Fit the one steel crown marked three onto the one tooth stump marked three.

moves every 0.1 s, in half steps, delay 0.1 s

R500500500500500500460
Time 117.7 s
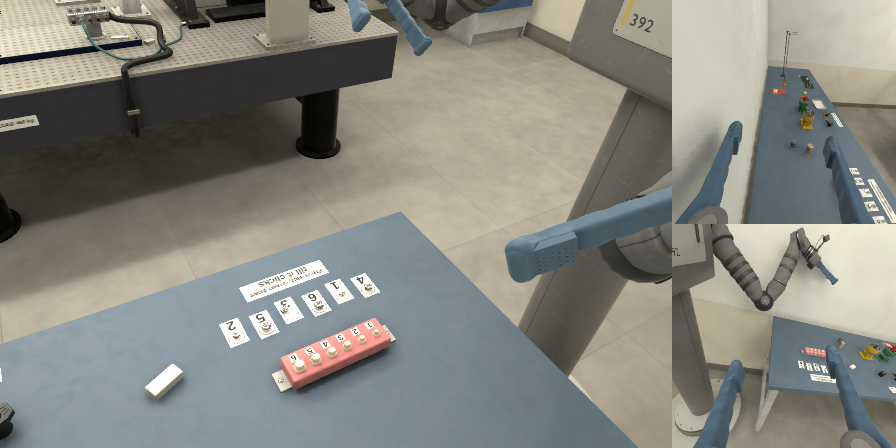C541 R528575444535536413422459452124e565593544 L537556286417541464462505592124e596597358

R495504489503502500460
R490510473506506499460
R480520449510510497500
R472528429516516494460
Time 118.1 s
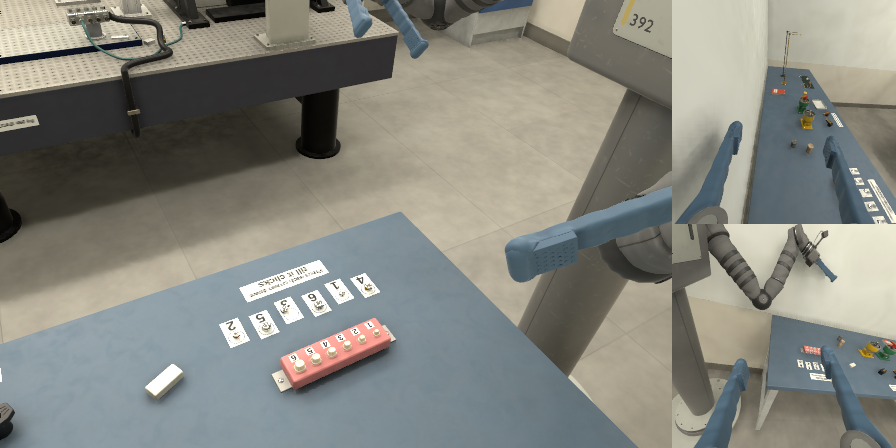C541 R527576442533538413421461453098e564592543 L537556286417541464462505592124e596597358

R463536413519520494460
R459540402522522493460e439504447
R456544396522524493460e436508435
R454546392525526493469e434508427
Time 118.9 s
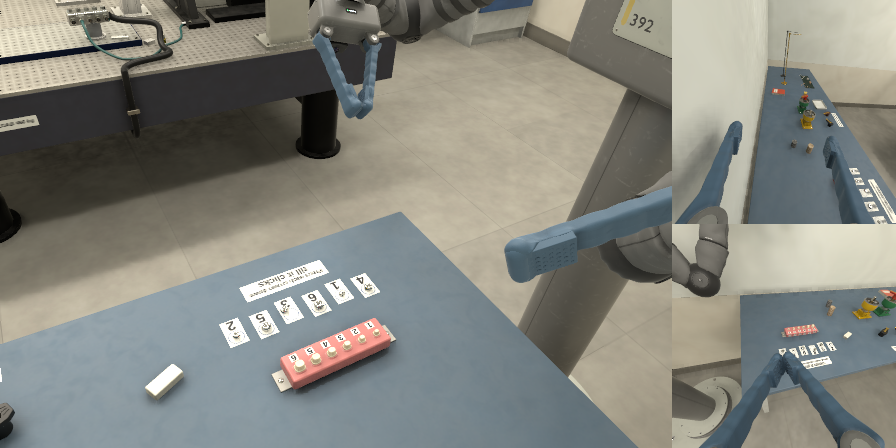C541 R514591407517558420408479466000e544594523 L537556286417542464462505592124e596597358

R456554396523526494500e450502397
R456556396525524493500e455500393
R455558397525524493500
R456560398525526493500
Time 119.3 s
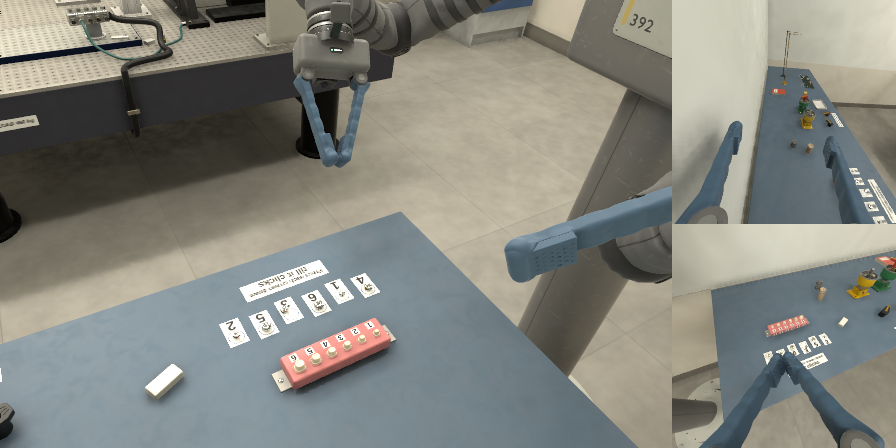C541 R506601389509569428403488477000e535594505 L537556286417542464462505592124e596597358

R458564400523526494500
R460566401523526494500
R461570402523524494500e473472393
R461572406525524493500e469452398
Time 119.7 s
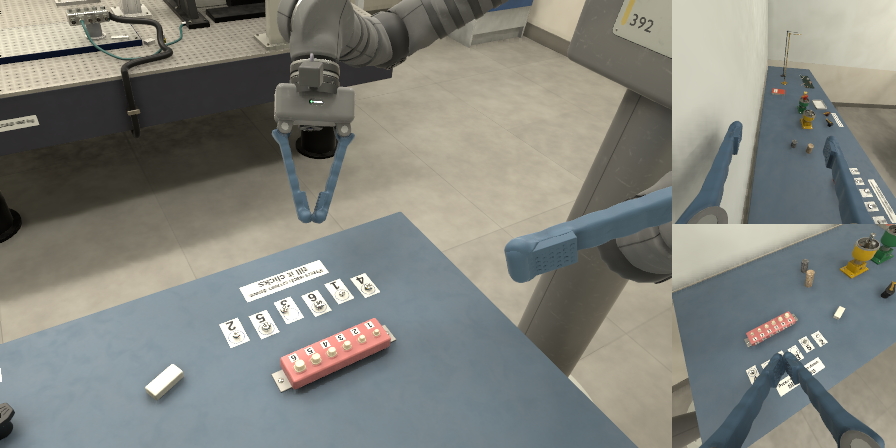C541 R499612371502578438401495490000e529592486 L537556286417542464462505592124e596597358

R464572416523524494500e471444406
R467566428521522495500e482452411
R474556443517518497500e489460426
R479544456511514498500e497472439
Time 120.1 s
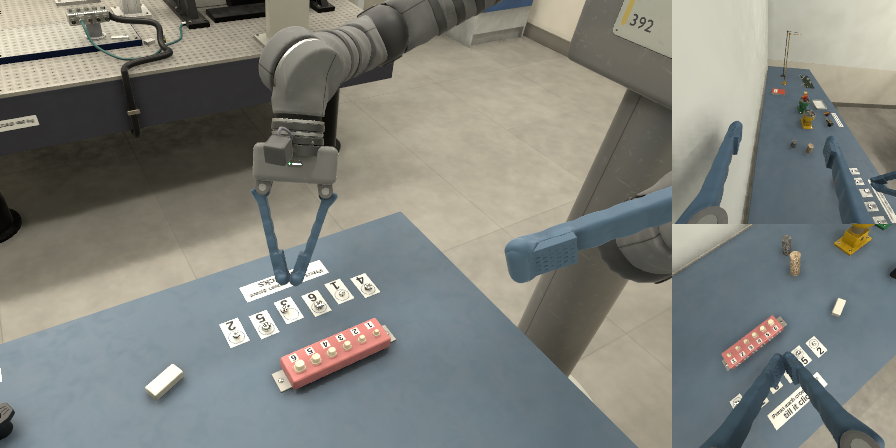C541 R493624357499586449400500502000e525584468 L537556286417542464462505592124e596597358

R488530472508510499500
R495516487
hold
hold
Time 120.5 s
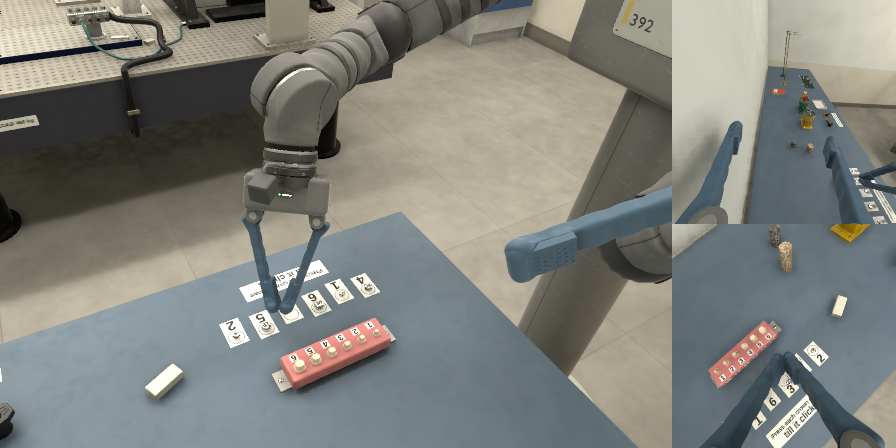C541 R491629352497588453400501507000e524580460 L537556286417541464462505592124e596597358

hold
R499516504
R500534510499500502500
R501548516
R501548516499498502500
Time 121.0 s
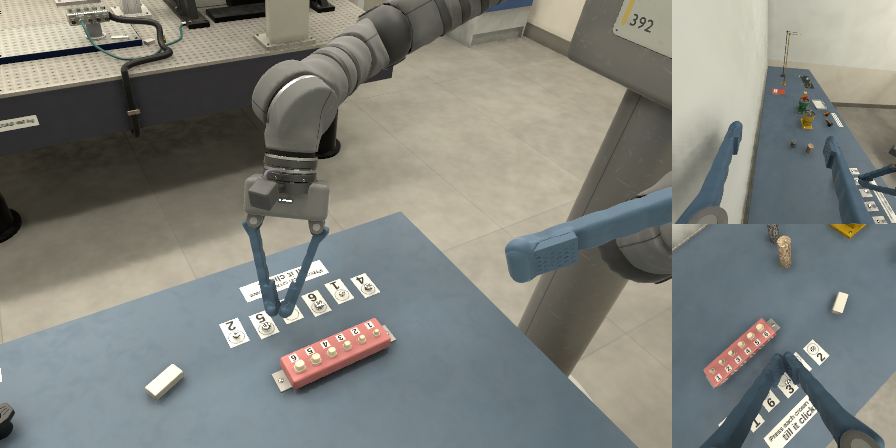C541 R491633353496588453400500508000e525581460 L537556286417541464462505592124e596597358

R501538513
R500528510
hold
hold
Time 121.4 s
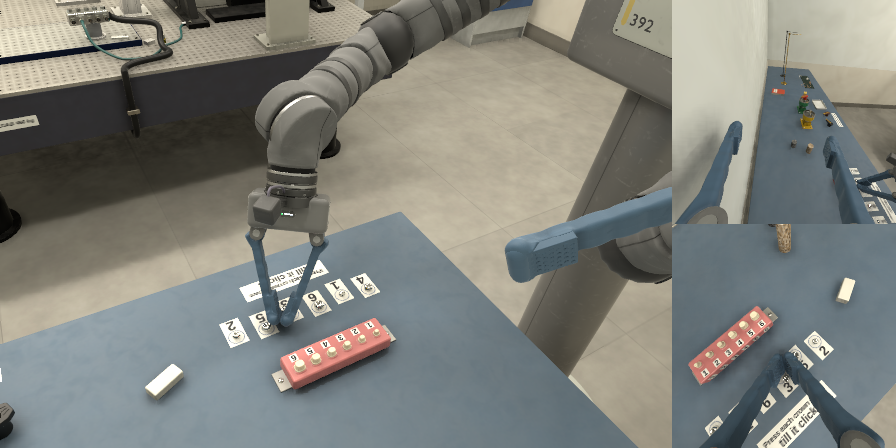C541 R491639355496588453400499507000e526585463 L537556286417541464462505592124e596597358

R500502500
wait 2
R500500503
R501500506
R501500508
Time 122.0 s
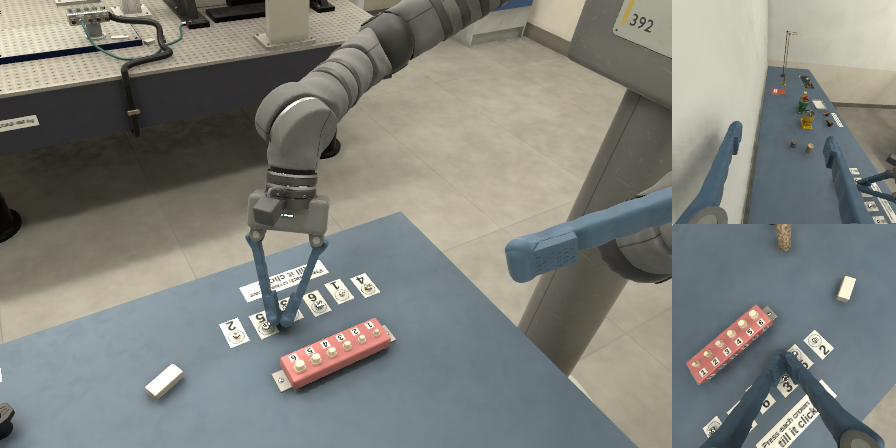C541 R491639356496588453400499507000e526585463 L537556286417541464462505592124e596597358

R502500511500502500500
R501500513
R501500513
R500500510
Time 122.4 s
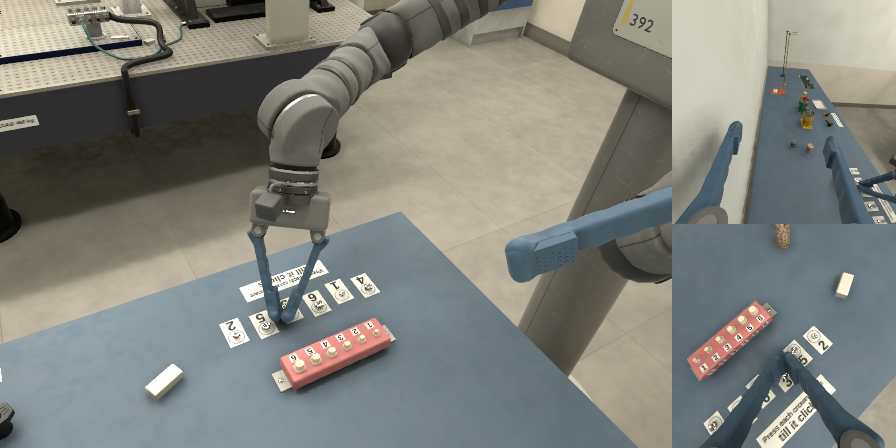C541 R491639357496588453400499508000e526586465 L537556286416541464462505593124e596597358

R500500510
R500500510500502500500
R502500511
R502500511
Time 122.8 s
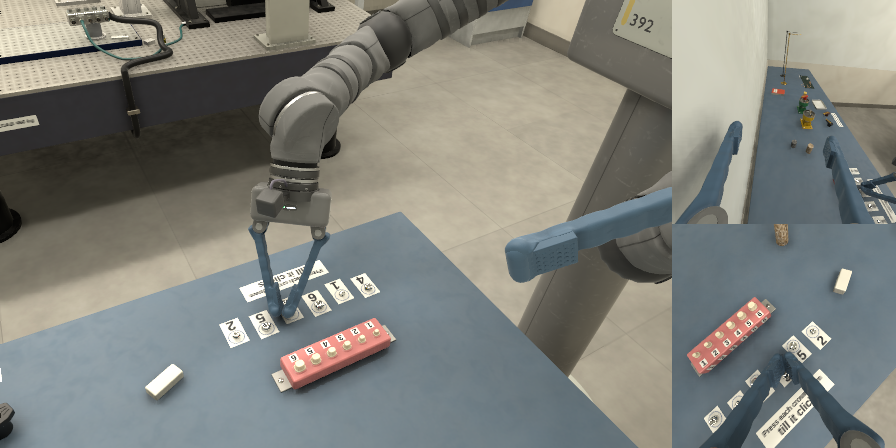C541 R492639359495588453400499508000e526586467 L537556286416541464462505593124e596597358

R499500512
R500500510
R500500510
R502500511
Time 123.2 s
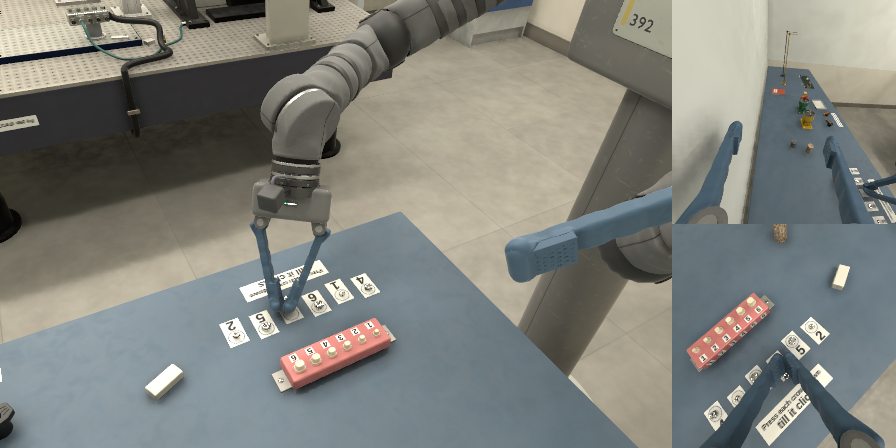C541 R492639361495588453400499509000e526586469 L537556286416541464462505593124e596597358

R501500513501502498500
R502502511
R500502510
R502502511
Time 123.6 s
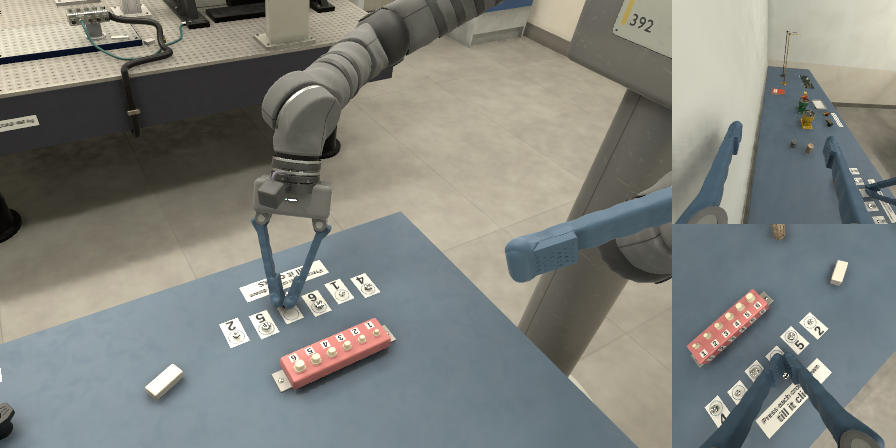C541 R492639363495588453400500509000e526586471 L537556286416541464462505592124e596597358

R502500511500502500500
R502500511
R500500510
R500500510
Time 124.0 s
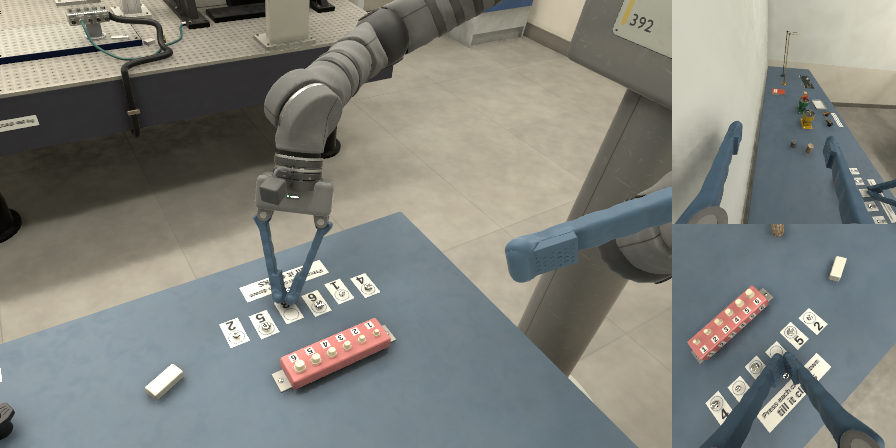C541 R492639365495588453401500510000e526587473 L537556286416541464462505592124e596597358

R502500511
R502500511
R502500511500502500500
R500500510
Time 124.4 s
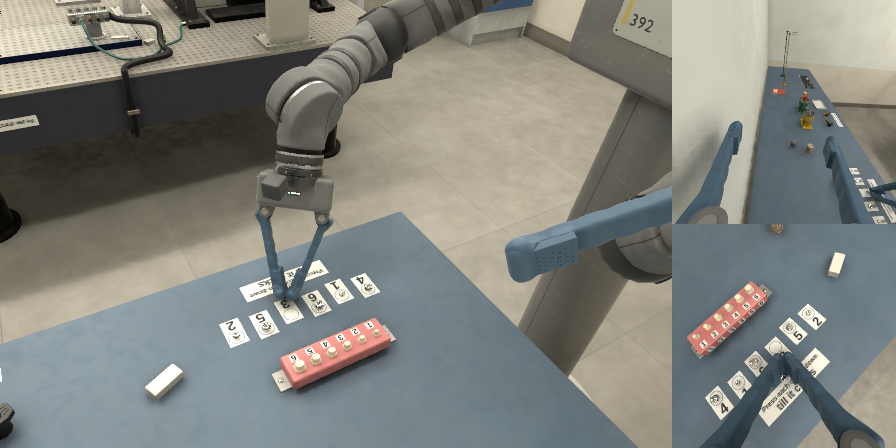C541 R492639367495588453401500510000e526587475 L537556286416541464462505593124e596597358

R502500511
R502502511
R502502511
R502502511
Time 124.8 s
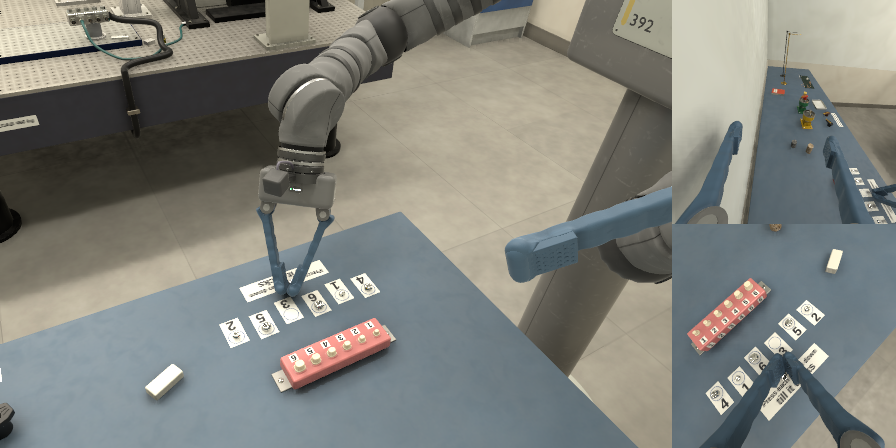C541 R493639369494588453401500511000e526587477 L537556286416541464462505593124e596597358

R502500511498502499500
R501500508
R501500508
hold
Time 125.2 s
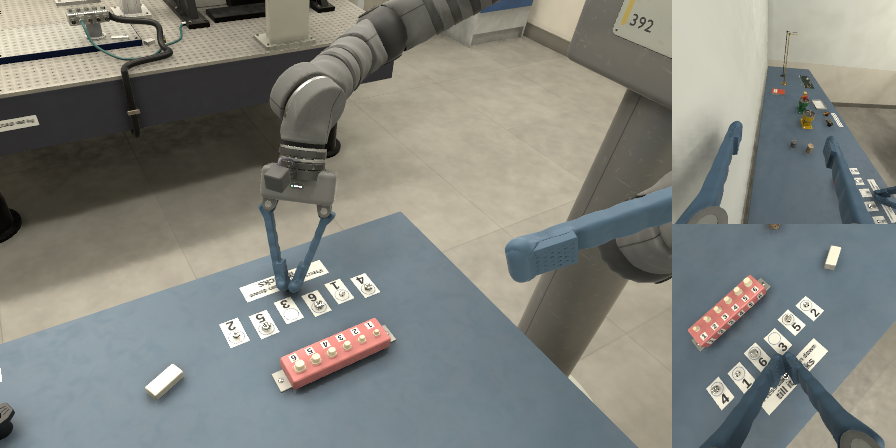C541 R493639371494588453401500512000e526588479 L537556286416541464462505593124e596597358

hold
hold
hold
R500500503
R501500506502502501500
